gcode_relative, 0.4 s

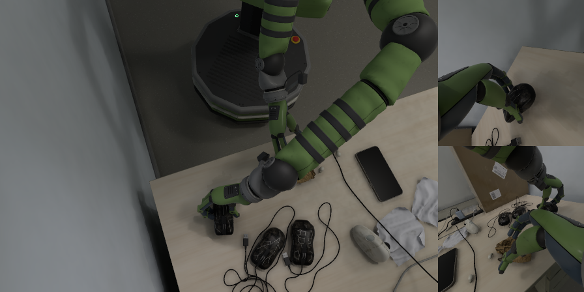R 574 358 79, 9 72 -69, 100 -4 9, 67, tips 15 0 145, 23 82 144, 6 83 144. L 837 248 52, 35 11 -93, -42 90 -5, 54, tips 16 -8 147, 23 -77 144, 6 -76 144. Camera 922 276 945, -27 -14 -95, -44 90 0

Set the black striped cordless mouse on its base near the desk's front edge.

T1 G91 G1 X-52.1 Y-11.9 Z12.0 A0.0 B0.0 C0.0 S67.3
T2 G91 G1 X-43.9 Y-26.5 Z-20.2 A0.0 B0.0 C0.0 S38.8
T2 M100 (thumb) -1.6 0.4 -0.4
